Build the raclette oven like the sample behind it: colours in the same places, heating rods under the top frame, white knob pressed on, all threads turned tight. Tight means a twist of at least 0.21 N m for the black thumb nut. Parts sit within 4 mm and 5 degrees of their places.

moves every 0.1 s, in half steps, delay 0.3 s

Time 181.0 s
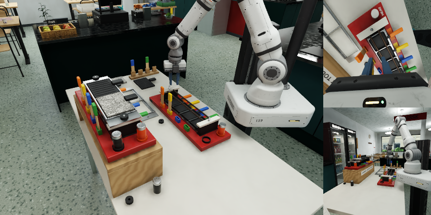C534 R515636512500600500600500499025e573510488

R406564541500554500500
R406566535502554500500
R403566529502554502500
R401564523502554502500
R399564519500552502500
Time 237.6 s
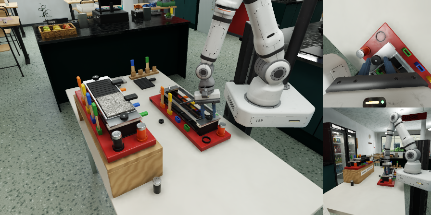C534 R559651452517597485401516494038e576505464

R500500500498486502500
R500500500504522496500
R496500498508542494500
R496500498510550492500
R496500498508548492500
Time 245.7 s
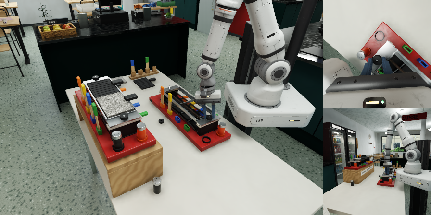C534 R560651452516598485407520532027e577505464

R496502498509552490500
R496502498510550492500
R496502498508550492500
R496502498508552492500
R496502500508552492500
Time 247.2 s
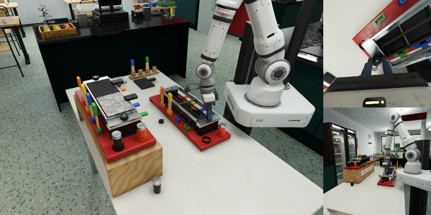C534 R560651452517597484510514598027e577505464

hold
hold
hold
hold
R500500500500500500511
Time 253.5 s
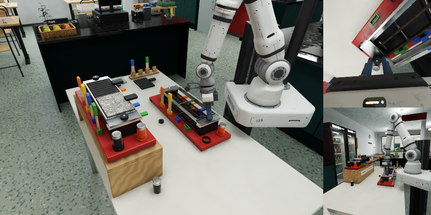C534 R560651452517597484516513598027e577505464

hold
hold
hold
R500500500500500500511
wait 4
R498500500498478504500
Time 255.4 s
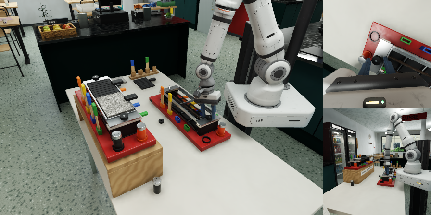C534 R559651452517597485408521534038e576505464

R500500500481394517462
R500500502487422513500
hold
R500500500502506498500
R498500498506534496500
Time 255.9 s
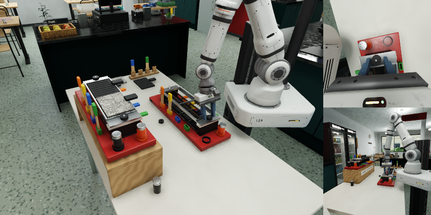C534 R559651452517597485415506448037e576505464

R496500498508548494500
R496500498508550492500
R496500498509550490500
R496500498509552490500
R496500498508544492500
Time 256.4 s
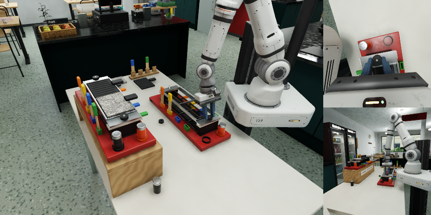C534 R560651453516597484406510469027e577505464

R496500498506530494500
R496500498504522494500
R496500498502520494500
R496500498502518494500
R496502498504518496500
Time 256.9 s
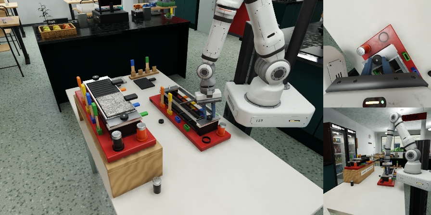C534 R560651453516598485401516500027e577505464

R496502498504526494500
R496502498506538492500
R496502498508548492500
R496502498508550490500
R496502498508552490500
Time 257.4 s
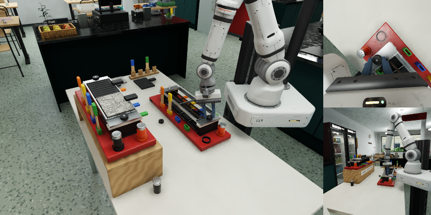C534 R560651453516597485404519521027e577505464

R496502498509552490500
R496502498510550492500
R496502498510550494500
R504506494508550492500
R512508491508552490500
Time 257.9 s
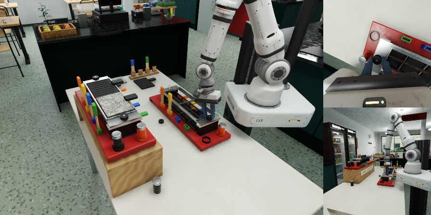C534 R558651453517597485423522560018e577505464

R517510487506552490500
R514512491506546492500
R500500498500492500500
hold
hold
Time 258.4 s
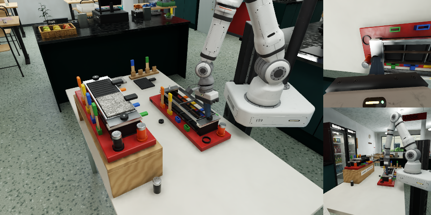C534 R558650453515598485456520588000e578504464

hold
hold
hold
R500500500500500500540
R500498500500500500540
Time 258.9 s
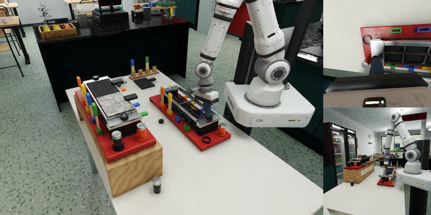C534 R557650453516598486446520582000e578505464

R500498500500500500540
R500500500500500500540
R500500500500500500540
R500500500500500500540
R500500500500500500533
hold
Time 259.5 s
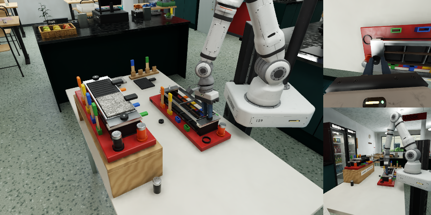C534 R558650453516598486446521582030e578504464

hold
hold
hold
hold
hold
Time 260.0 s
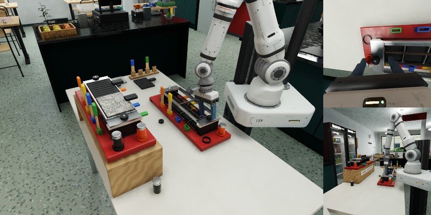C534 R558650453516598486446521582067e578504464

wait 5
R500486500
R500468498500500500485
R501442480500494500500
R502430456502484500500
R498454424506472500500
R495494398506462500500
R486520387506454500500
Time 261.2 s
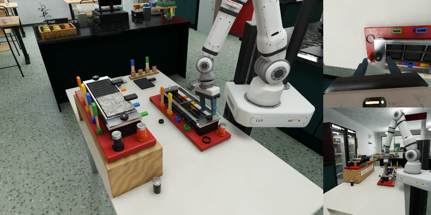C534 R558640449516598487442520579052e590500463

R480526385506452502500
R474524387508452504500
R465526390506450504500
R451528394506448504500
R441528401506448504500
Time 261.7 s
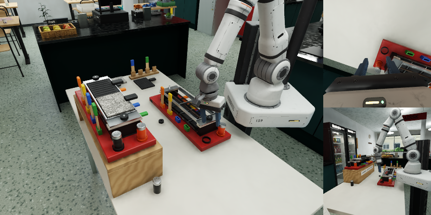C534 R554642422517598501416514553052e585504445

R431526405506448506500
R424526412504450506500
R414526420504450508500
R406524429504450508500
R399524435504450508500
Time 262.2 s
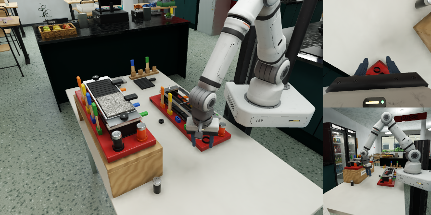C534 R539648397510599514401509511052e575517426

R393524441502452508500
R389524449500454508500
R390520455500456508500
R408516466500466508500
R433512479500476506500
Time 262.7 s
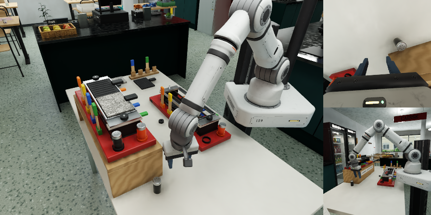C534 R513655380497598519405503468052e564532414

R464506492500486504500
hold
hold
hold
hold
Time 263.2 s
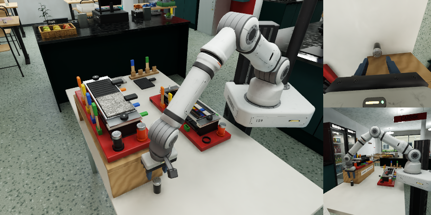C534 R498657375489598518413500450052e558541412

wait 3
R502526496
R502554494
R502564494500500498500
R500550498
R502536502
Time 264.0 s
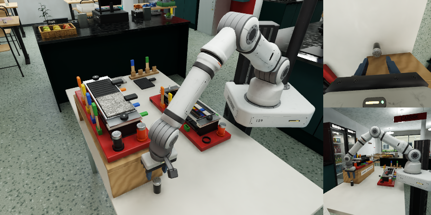C534 R498661374489598518413500450052e557544410

R500526502
R500514500
R500504500
hold
R500498500500500500460
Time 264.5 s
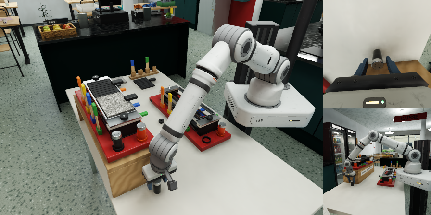C534 R498671374490598518413500450052e554550408

R500500500500500500460
R500500500500500500460
R500500500500500500460
R500500500500500500460
hold
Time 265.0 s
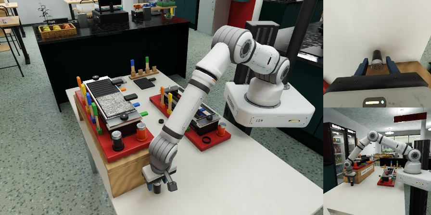C534 R498672374490598518413500450044e555550408

hold
hold
R500488500
R502472502
R512436505500502500500
R527412513500506500500
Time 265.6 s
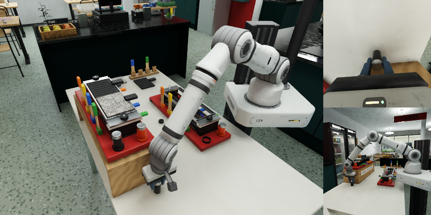C534 R499671374490598518413500450031e555550408

R558422529500510500500
R586452546500516500500
R601472557500520500500
R601474563500522500500
R598476569500520498500
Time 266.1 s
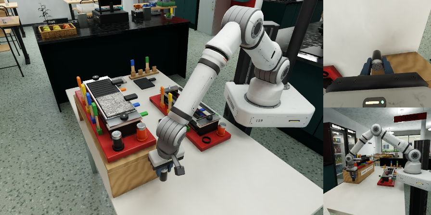C534 R509655379491598518410500456031e564533414

R592476576502520498500
R586476582502522498500
R580476586500522500500
R573476593500520500500
R565476597500520498500
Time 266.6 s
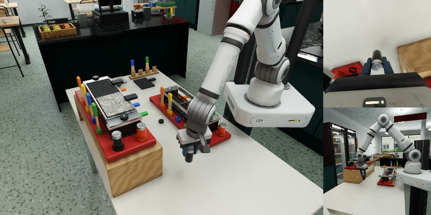C534 R534649397494598519404500473031e576516424

R559476601502520498500
R555480603502520498500
R547496602500520500500
R536520590500518500500
R521562557
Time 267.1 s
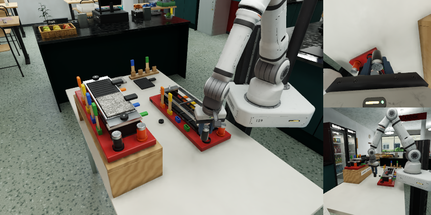C534 R550643423498598520400500491031e587505440

R507590522
R500572500502500500500
hold
hold
R502498502
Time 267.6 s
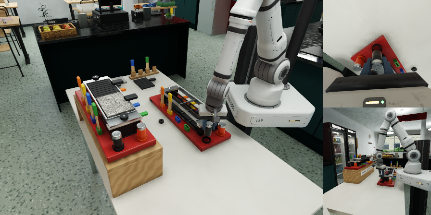C534 R555657435501598520400501499031e577510438

hold
hold
hold
hold
hold
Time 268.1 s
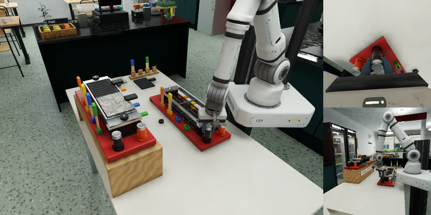C534 R555657435500598520400500499031e576510437

R500502500
R500506500
R500510500
R500512500
R502512500
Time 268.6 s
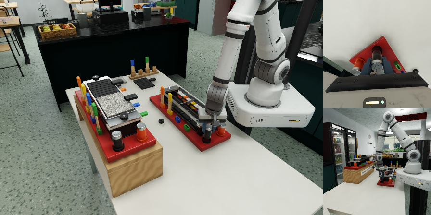C534 R555658435500598520400500499031e576511437

R502510500
R500510500
R500512500
R500512500
R500512500
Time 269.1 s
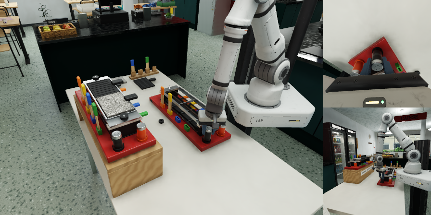C534 R556661435500598520400500499031e573513435

R500512500
R500508500
hold
hold
R500500500500500500512
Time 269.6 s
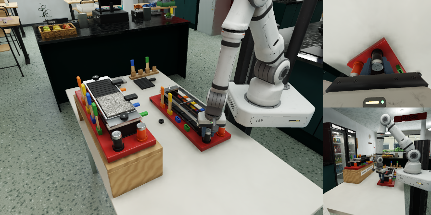C534 R556664435500598520400500499031e571515434

hold
hold
hold
R500500500
hold
hold
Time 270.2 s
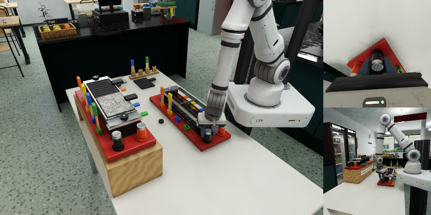C534 R556664435500598520400500499043e571515434

hold
R500486500
R500468500
R500430500
R500404496500496500500
R493416470496478500500
R483448439490458498500
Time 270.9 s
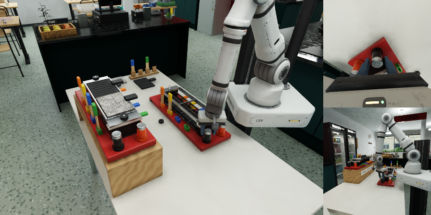C534 R555657435500598520400500499043e577510438

R474476413488442497500
R471486407486436495500
R473490405486432493500
R473492405486432493500
R473494405488432491500
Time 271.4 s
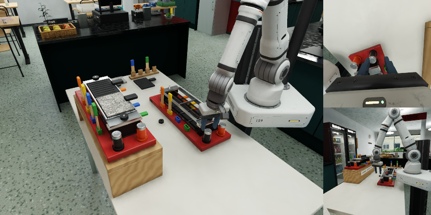C534 R551644420496599512407500463043e588504441

R478492411488438491500
R485494443492460494500
R495498478496482498500
hold
hold
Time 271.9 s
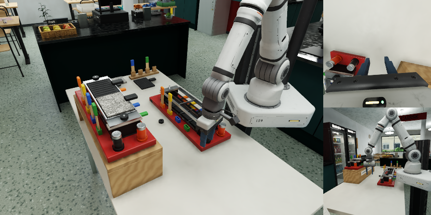C534 R545642398500600500438500421043e585507434

hold
hold
B498500501
B493500505
B485500512
B477500520
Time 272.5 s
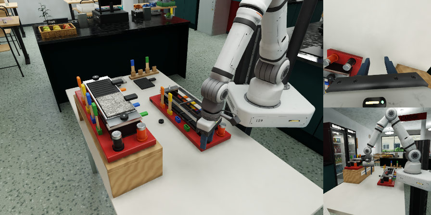C534 R545642398500600500440500420043e585507434

B469499529
B462499536
R502500500 B456499543
B450499549
B446498555
